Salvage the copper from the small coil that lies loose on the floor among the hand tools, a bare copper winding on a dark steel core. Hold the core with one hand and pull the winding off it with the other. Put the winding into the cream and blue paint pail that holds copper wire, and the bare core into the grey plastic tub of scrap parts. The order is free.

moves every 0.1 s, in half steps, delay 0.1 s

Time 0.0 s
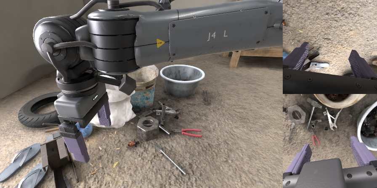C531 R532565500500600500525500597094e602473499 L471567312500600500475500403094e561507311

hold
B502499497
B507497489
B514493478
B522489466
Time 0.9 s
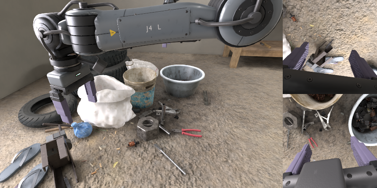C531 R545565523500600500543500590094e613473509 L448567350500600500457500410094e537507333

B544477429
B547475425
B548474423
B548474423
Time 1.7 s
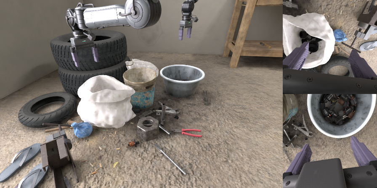C531 R589565567500600500579500562094e644473524 L427567454500600500422500438094e499507399

B533483447
B528486456
B522489466
B515493477
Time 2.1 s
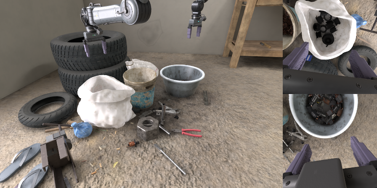C531 R605565575500600500586500551094e653473525 L430567484500600500414500448094e494507418

B507497488
hold
hold
hold
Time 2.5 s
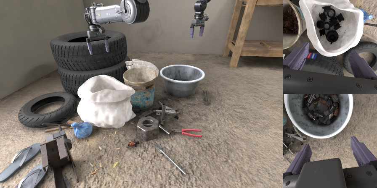C531 R609565575500600500587500548094e657473525 L431567490500600500413500451094e493507425

hold
hold
hold
hold
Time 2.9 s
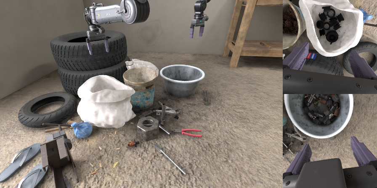C531 R609565576500600500587500548094e657473525 L431567491500600500413500451094e493507425

hold
hold
hold
R496500500500494504500 L503504497499508502460
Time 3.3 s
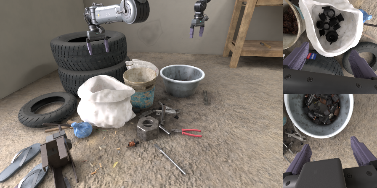C531 R609565576500600500587500548094e657473525 L431567491500600500413500451094e493507425

R491502496502486510500 L508508492498518504460
R482498490505478513500 L514512482498526506460
R474492485506474516500 L521516472499532508500
R465486481507472518500 L522520464499534508500
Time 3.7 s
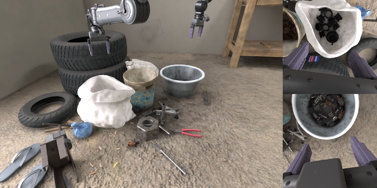C531 R605564574491600502579506561094e661471523 L434569487495600499405495468084e494507419

R459484478507470520500 L523522460497534507468
R456482477506470518500 L524522458495534507500
R452480475506472518500 L525522456496534505500
R450478474507472520500 L527524453496536505500
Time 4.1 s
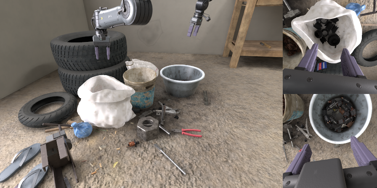C531 R596560569476597503561513578094e664469520 L440574478490599498401490495052e495506406

R452478471507472520500 L528526449497536503500
R451476468506472518500 L530526445495534502500
R446474468506472518500 L529526447495534502500
R443472469505472519500 L529528447496536500500
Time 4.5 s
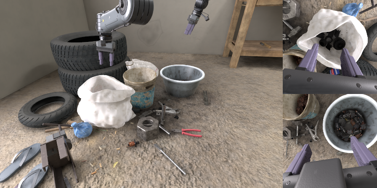C531 R584555562462592501541516590094e667468519 L446580466487599497403488522052e494503392

R444472468505470519500 L530528445496536500500
R446472464504470517500 L532528444496534498500
R444472463504472517500 L532530444494534498500
R443472465503472519500 L532532444494534498500
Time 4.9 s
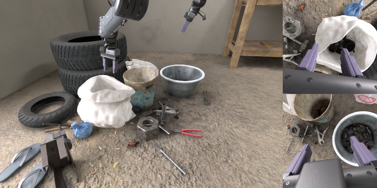C531 R572549554450586494517517597094e666469519 L454587454487599497413490548052e490497379

R441472464503470519500 L531532443497536497500
R442470462501470518500 L533532442498536495500
R443470461501470518500 L533532442496534494500
R442472462502470516500 L533534442496534494500
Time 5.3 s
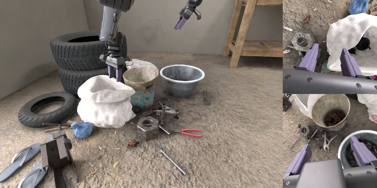C531 R559542545441579482492516598094e662472520 L461594441489599498429494570052e482490370

R442472462500470515500 L532534444498534495500
R445472461499470517500 L532536444499534493500
R445474459497468516500 L533538442499534493500
R447476460498468514500 L535540443499534493500
